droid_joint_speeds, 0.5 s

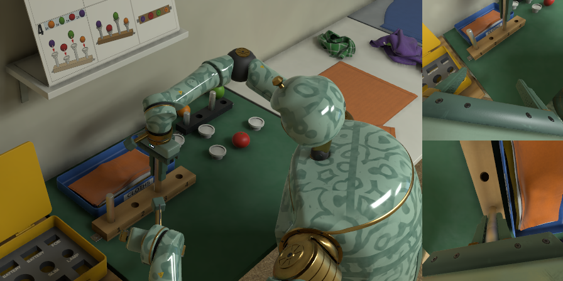R joints 115 37 -100 101 -115 102 -30, 535 -161 89, -1 -1 -100, 88 -47 0, 19. L joints 60 55 -38 136 99 -80 7, 469 122 134, 34 -65 -68, -94 -22 -26, 110. Torso joints 186. Base. Camera 172 1055 1172, 15 -78 -60, -97 -24 7

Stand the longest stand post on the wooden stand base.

[-0.05, 0.00, -0.01, 0.01, -0.03, -0.04, 0.03, 1.00, 0.00, 0.00, 0.00, 0.00, 0.00, 0.00, 0.00, 0.00, 0.000, 0.000, 0.000, 0.000]
